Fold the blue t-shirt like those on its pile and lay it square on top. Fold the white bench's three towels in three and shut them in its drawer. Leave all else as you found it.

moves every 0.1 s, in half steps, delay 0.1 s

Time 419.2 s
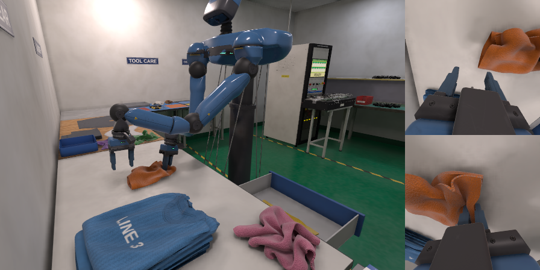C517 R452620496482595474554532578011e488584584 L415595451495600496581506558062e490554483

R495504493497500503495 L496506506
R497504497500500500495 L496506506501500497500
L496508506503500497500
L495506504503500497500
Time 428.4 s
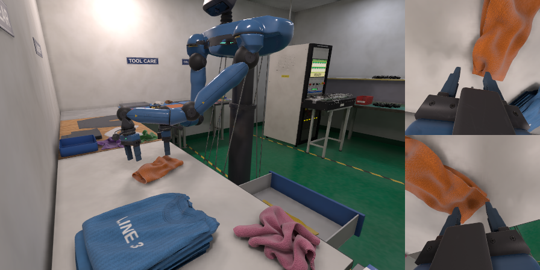C517 R450609524505599489474512596059e490573594 L414604491513599492584485448052e487544503

R491502504498466501500 L498526505499500498500
R491504504497464499500 L501532502
R490504502497464499500 L502536499
R492502501498464501497 L503534497
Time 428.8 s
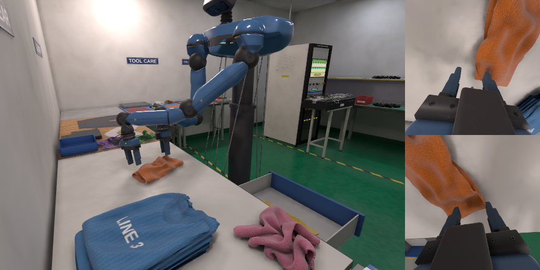C517 R448609525509599489449514585059e489573594 L414611492515599491584483448052e484541504

R494502501498464501500 L505528496
R496502502499466498500 L510516493
R496504502499466498496 L516506491
R498504501498464501500 L521500489
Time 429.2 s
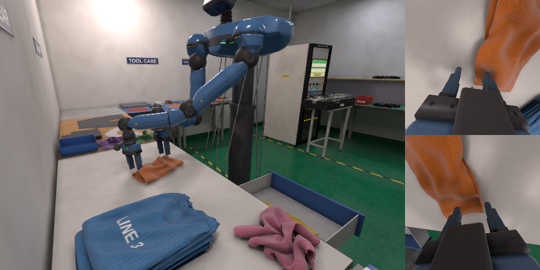C517 R446610526512599490428515567054e487573592 L415616490514599491584483448052e485541503

R500504500498468501500 L525500487
R500510500500480500500 L522502486
R498516501500494500500 L517502489
R500524500 L510506493
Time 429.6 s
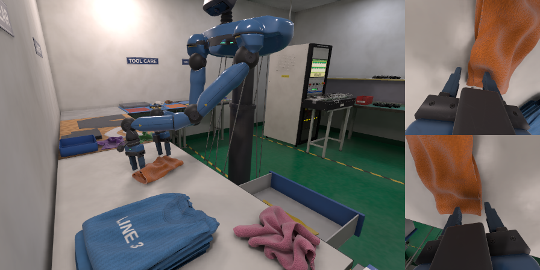C517 R446612526514599492416516552054e486573591 L420617488514599491584484448052e490547502

R501530502 L506512498
R500534500 L502516499
R500534500 L500518500
R501520502 L502512499
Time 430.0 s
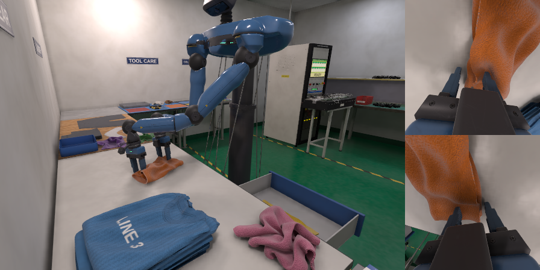C517 R446619526514599492416516552054e487573592 L421620487514599491584483448052e491548502

R501506502
hold
R500502500500500500493 L500504500500502500494
hold
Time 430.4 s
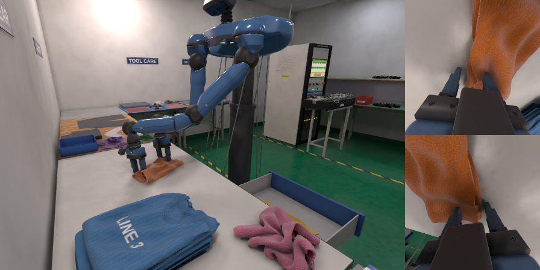C517 R446621526514599492416516552055e487573592 L421620487514599491584483448052e491548502

hold
hold
hold
hold
R500502500500500500490 L500502500500500500493
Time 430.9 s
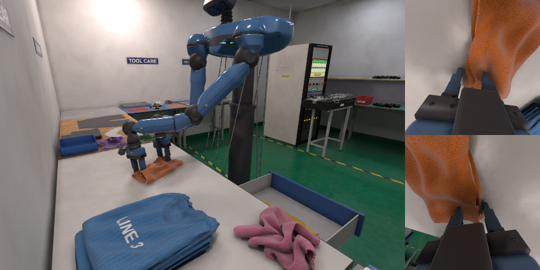C517 R446620526514599491416516552048e487573592 L421620487514599491583483447046e491548502

R502502499499500498490 L502502499
R504502498499500498495 L504504498499500498491
R507502497498500496500 L507504497498500494500
R509502496498500494490 L507504497496500495495
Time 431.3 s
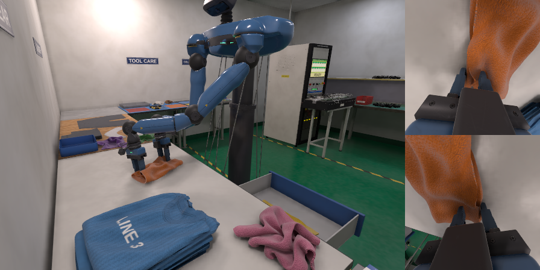C517 R446620525515598491416518552038e487573592 L422620487515598490583482448031e491548502

R507502497497500493500 L507504497496500495500
R507502495497500493490 L507504497497500493492
R507502495498500496490 L508504494
R507502497499500498490 L507502495499500498493
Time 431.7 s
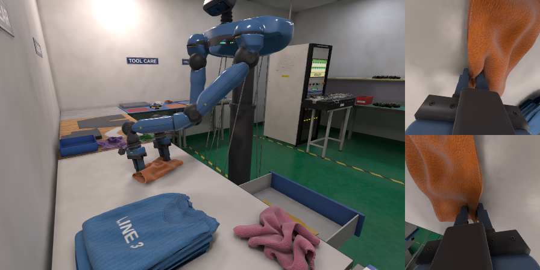C517 R448620524520597488417523551026e487573592 L423620486520597487582476448019e489546503

R507502497499500498493 L508502494
R507502497500500500492 L509504496500500500493
R507502497502500499493 L509504496500498500493
R509502496502500499494 L509504496502500499495
